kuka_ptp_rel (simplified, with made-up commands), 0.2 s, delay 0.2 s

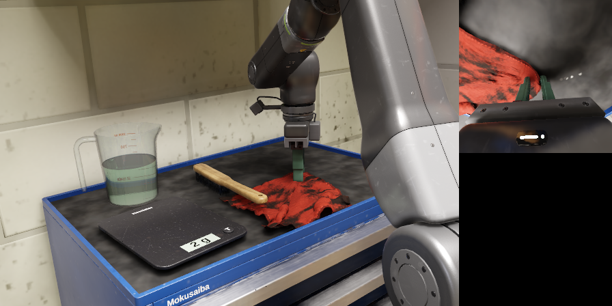R joints 10 38 80 0 63 -60, 562 -151 13, 0 0 -100, 77 -64 -1, 21. Torso joints 458. Camera -206 386 343, 86 -42 -28, -45 -89 -6

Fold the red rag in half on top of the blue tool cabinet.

PTP_REL {A1 -0.09, A2 -0.01, A3 -0.03, A4 0.18, A5 0.31, A6 0.00}
GRIP(5.8)
